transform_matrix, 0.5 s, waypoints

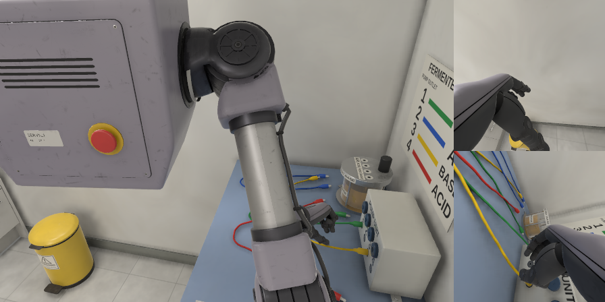R 206 -449 79, -8 -62 -78, 93 -34 17, 25, tips 15 27 124, 22 67 125, 5 67 125, -11 40 66, -27 38 59. L 569 236 288, 7 -3 -100, -92 -38 -5, 96, tips 15 12 123, 26 -105 124, 5 -106 125, -16 -106 122, -40 -102 103. Base. Camera -419 -249 713, 86 10 -50, 9 -100 -4
right matrix: 0.368 0.926 -0.078 0.206 0.712 -0.336 -0.617 -0.449 -0.597 0.171 -0.783 0.079; gripper: 0.025; thumb: 0.015 0.027 0.124; index: 0.022 0.067 0.125; middle: 0.005 0.067 0.125; ring: -0.011 0.040 0.066; little: -0.027 0.038 0.059
left matrix: 0.378 -0.923 0.070 0.569 -0.924 -0.381 -0.031 0.236 0.055 -0.053 -0.997 0.288; gripper: 0.096; thumb: 0.015 0.012 0.123; index: 0.026 -0.105 0.124; middle: 0.005 -0.106 0.125; ring: -0.016 -0.106 0.122; little: -0.040 -0.102 0.103
base: 0.000 0.000 0.000

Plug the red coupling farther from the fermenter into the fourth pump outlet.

right matrix: 0.552 0.797 -0.245 0.091 0.600 -0.584 -0.547 -0.442 -0.579 0.155 -0.801 0.076; index: 0.023 0.067 0.126; ring: -0.012 0.041 0.065
left matrix: 0.379 -0.923 0.071 0.569 -0.924 -0.381 -0.030 0.236 0.055 -0.054 -0.997 0.288
